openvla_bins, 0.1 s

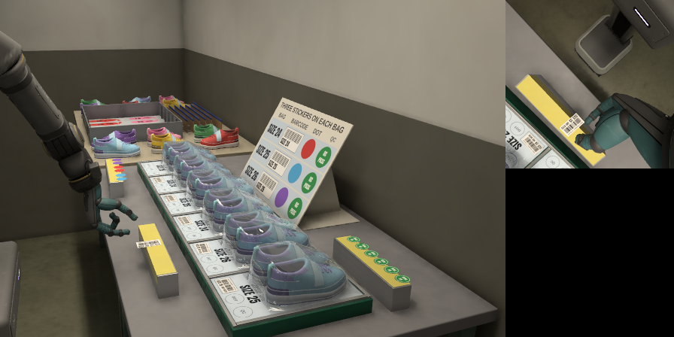R -261 117 1064, 81 39 44, -47 88 9, 11, tips 12 22 105, 13 56 105, 6 36 62. Base. Camera 505, 1 -95 -30

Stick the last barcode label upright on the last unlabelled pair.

129 133 130 128 128 128 36 128 128 128 128 128 128 128 128 128 128 128 128
